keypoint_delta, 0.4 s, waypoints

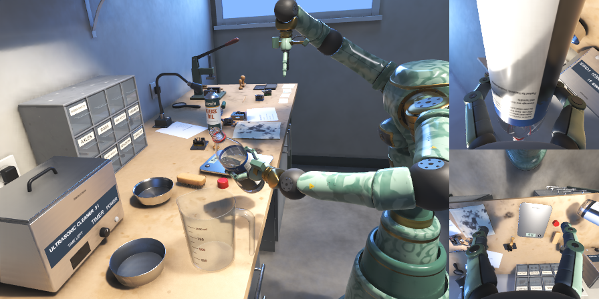R 174 197 1009, 0 100 0, -26 0 -97, 83, tips 0 -50 96, 0 49 97. L 1 355 728, -71 -3 71, -60 56 -57, 57, tips 0 33 97, 0 -34 97. Camera 519, -3 41 91, 100 7 0

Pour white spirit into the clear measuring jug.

R500500500500500500500500500 L516499488512506509475496476t500464488i500553473
